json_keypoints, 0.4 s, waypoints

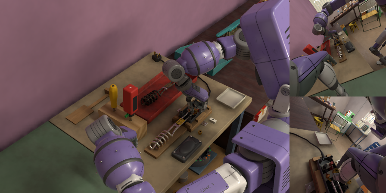R 455 -90 904, 0 0 -100, -77 -63 0, 8, tips 15 32 124, 15 67 126, 7 44 74, -10 40 66. L 435 324 984, 1 0 -100, -23 97 0, 66, tips 15 8 124, 16 -102 125, 6 -43 74, -10 -40 66. Base. Camera -154 909 1926, 51 -57 -64, -74 -68 2
{"right": {"points": [455.9, -90.1, 1023.9, 466.1, -81.0, 903.9, 444.6, -98.6, 903.9], "thumb": [15.2, 32.5, 124.1], "index": [14.7, 66.9, 125.6], "middle": [6.7, 43.8, 73.8], "ring": [-10.0, 40.1, 65.5]}, "left": {"points": [433.8, 324.0, 1103.5, 425.1, 365.7, 983.4, 444.5, 282.0, 983.6], "thumb": [15.4, 8.2, 124.2], "index": [15.6, -101.8, 125.1], "middle": [6.1, -43.5, 74.0], "ring": [-10.1, -40.3, 65.9]}, "base": [0.0, 0.0, 0.000]}

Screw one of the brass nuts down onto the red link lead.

{"right": {"points": [456.6, -90.5, 1024.1, 468.1, -88.5, 904.1, 444.9, -91.6, 904.1], "thumb": [15.2, 37.8, 124.2], "index": [15.3, 67.7, 125.3], "middle": [6.6, 43.7, 73.4], "ring": [-10.0, 40.1, 65.0]}, "left": {"points": [434.2, 323.8, 1103.4, 425.5, 365.7, 983.4, 444.9, 282.1, 983.5], "thumb": [15.4, 8.0, 124.3], "index": [15.7, -101.6, 125.0], "middle": [6.1, -43.7, 73.8], "ring": [-10.1, -40.3, 66.0]}, "base": [0.4, 0.1, 0.000]}
